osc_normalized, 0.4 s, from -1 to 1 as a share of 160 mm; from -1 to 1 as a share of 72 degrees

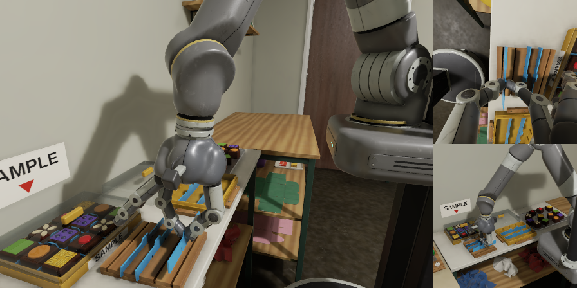R 415 317 70, 11 1 -99, 99 7 11, 0, tips 0 -10 175, 30 115 165, 0 9 177, -30 115 165. Camera 241 657 336, 31 -91 -28, -95 -32 0

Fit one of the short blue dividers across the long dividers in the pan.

[0.136, -0.384, 0.085, 0.011, 0.006, 0.349, 1.00, 0.000, 0.000, 0.000, 0.000, -0.058, 0.037, 0.000, 0.000, 0.000, 0.000, -0.059, 0.037]
